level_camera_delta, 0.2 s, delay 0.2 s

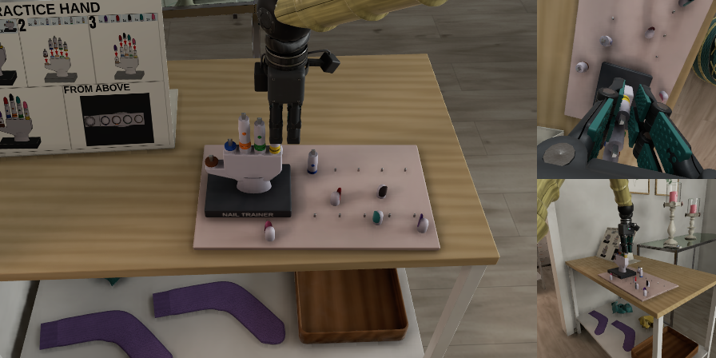R 23 689 732, 0 100 0, -1 0 -100, 16. Camera 869, 0 74 67, 100 1 0

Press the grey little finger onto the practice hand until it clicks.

R500514500500500500484
